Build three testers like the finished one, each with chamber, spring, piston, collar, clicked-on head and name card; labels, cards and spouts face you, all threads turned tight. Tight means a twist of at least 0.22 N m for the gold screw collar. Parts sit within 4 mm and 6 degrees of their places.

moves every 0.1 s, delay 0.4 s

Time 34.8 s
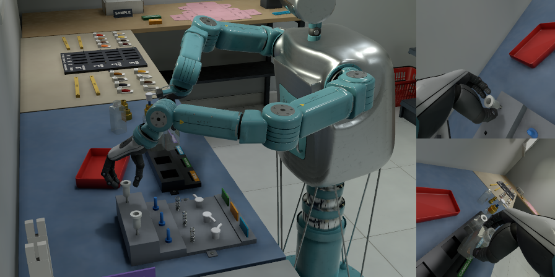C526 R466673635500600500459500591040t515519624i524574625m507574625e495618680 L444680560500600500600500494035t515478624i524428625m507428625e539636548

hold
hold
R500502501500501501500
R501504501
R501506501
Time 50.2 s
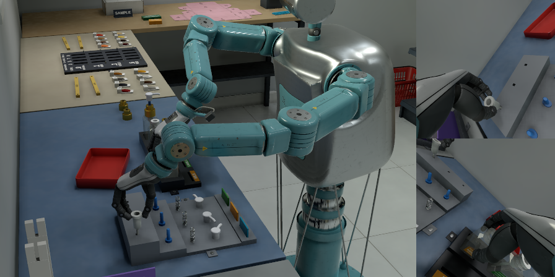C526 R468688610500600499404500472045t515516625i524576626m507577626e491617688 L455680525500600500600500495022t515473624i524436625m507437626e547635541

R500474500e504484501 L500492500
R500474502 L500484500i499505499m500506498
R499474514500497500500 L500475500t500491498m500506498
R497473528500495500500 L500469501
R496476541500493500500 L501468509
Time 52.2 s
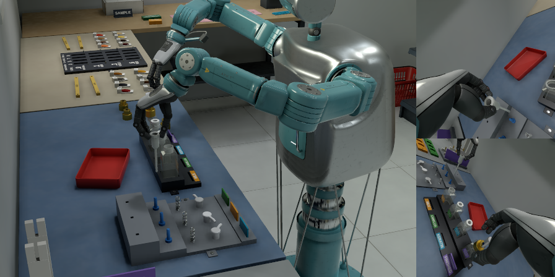C526 R463654677500600499429500429054t515512625i524581626m507581626e505613762 L463651576500600500600500495018t515472624i524439625m506439626e549620541

R495496553501489500500 L506501536
R496498554501490500500 L504504523
R496502552501491500500 L502504510
R496506547501493500500 Lt501490498i499504499m500505498
R497511531501495500500 L500500500
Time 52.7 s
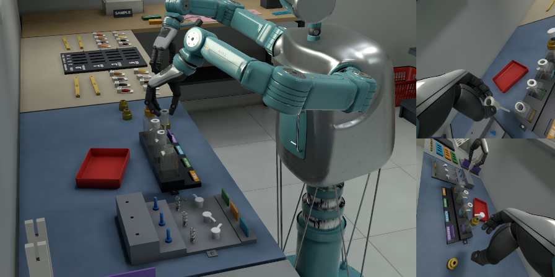C526 R460651705500600499446499416054t515512625i524581626m507581626e519622777 L467647604500600500600500495018t515472624i524439625m506439626e541613550

R498514514501497500500
R499510504
hold
hold
R500500499
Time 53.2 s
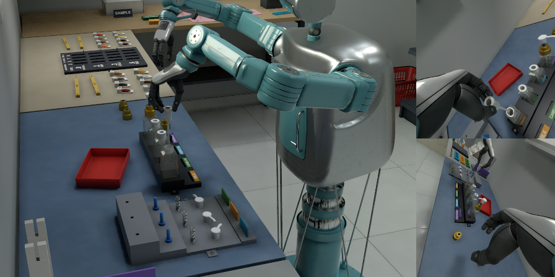C526 R459653730500600499459499409054t515512625i524581626m507581626e526628782 L468648610500600500600500495019t515473624i524439625m507439626e539613553

hold
L499501500500500499500
L498503500499500498500
L498509501499500498500
L499517501500500499500
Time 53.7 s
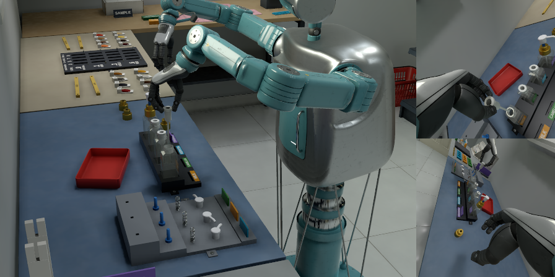C526 R458656731500600500460500408054t515512625i524581626m507581626e527628782 L468648610500600500600500495019t515473624i524439625m507439626e539613553

L500528500
L500536499
L500537500
L500533500e499515497
L500528500e500509498
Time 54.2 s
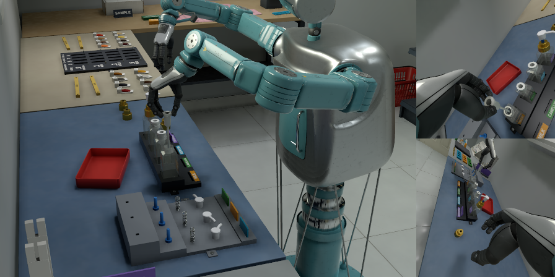C526 R458656731500600500460500408054t515512625i524581626m507581626e527628782 L468654610503600499600497495019t515473624i524439625m507439626e538615553

L500524500e499510499
L500519500e499511499
L500516500e499507500
L500509500e500503500
Le500502500
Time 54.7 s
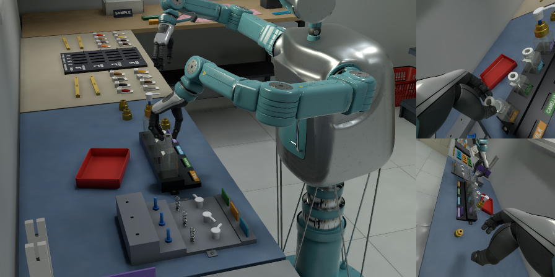C526 R458656731500600500460500408054t515512625i524581626m507581626e527628782 L468671610502600499600498495019t515473624i524439625m507439626e537623551

hold
hold
Lt500495499i499502499m500502499
L500501500t500499500i500501500m500501500
Lt500501500i500499500m500499500
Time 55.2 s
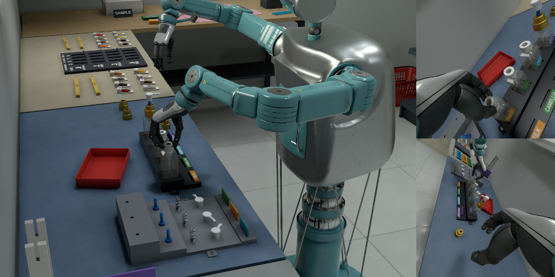C526 R458656731500600500460500408054t515512625i524581626m507581626e527628782 L468677610502600499600498495019t515473624i524439625m507439626e537626551

Lt500501500i500498500m500498500
Lt500502500i500497500m500498500
L500499500t500503500i500497500m500497500
L500493500t500506500i500493500m500492500
L500486497t500504500
L503487484t500500499
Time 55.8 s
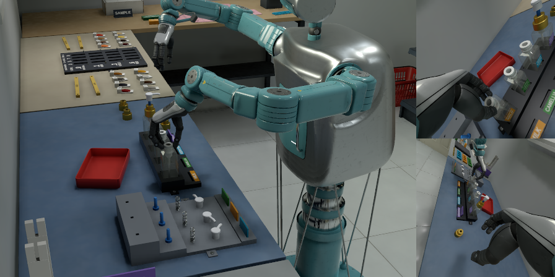C526 R458656731500600500460500408054t515512625i524581626m507581626e527628782 L468677610502600500600498495022t515475625i524437626m507437626e537626551

L507494469t500498500
L510504456m500500499
L511513450500500501500
L511519450e534510472
L511522451500500501500e533510476
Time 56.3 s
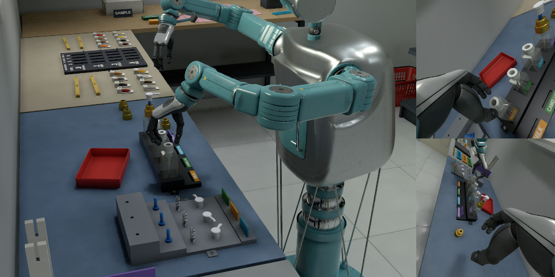C526 R458656731500600500460500408054t515512625i524581626m507581626e527628782 L468673607502600499600498495035t515479624i524430626m507429626e539625550

L510527454e531513480
L509532459e527515484
L506533473500500501500e517514491
L503530488
L501524497500500500500
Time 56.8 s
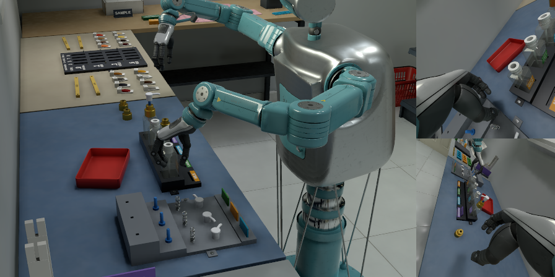C526 R458656731500600500460500408054t515512625i524581626m507581626e527628782 L474679582501600500600499495033t515477625i524429626m507429625e555629535

L500518499
L500509500
L500503501
L500500501
hold
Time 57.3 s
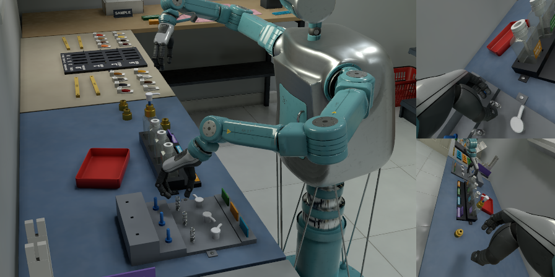C526 R458656731500600500460500408054t515512625i524581626m507581626e527628782 L477695570500600500600500495033t515477625i524429626m507429625e563636531

Lt500496500i500503500m500502501
Lt500494500i500506500m500504501
Lt500494500m500505500
Lt500495500i500506500m500506500
Lt500495500i500506500m500506500
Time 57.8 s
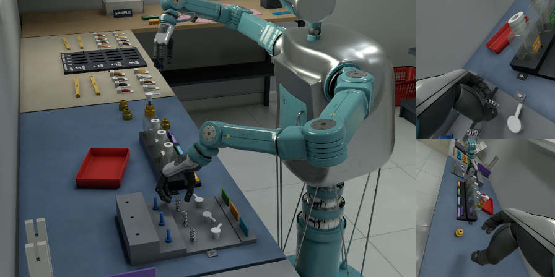C526 R458656731500600500460500408054t515512625i524581626m507581626e527628782 L476698570500600500600500495033t515477625i524429626m507429625e562638531

Lt500495500i500506500m500506500
Lt500495500i499506500m500506500
Lt500495500i499506500m500506500
Lt500495500i500506500m500506500
Lt500495500i500506500m500506500
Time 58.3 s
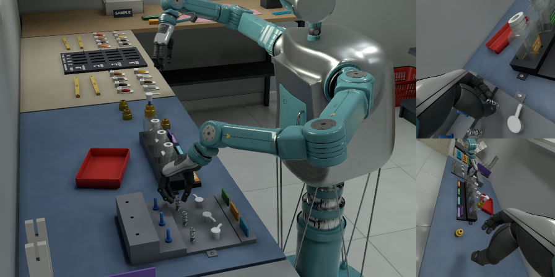C526 R458656731500600500460500408054t515512625i524581626m507581626e527628782 L476697570500600500600500495016t515469625i524439626m507437626e562638531

Lt500497499i500502499m500502499
Lt500493497i499503498m499503498
L500500500
L500495500
L500489500
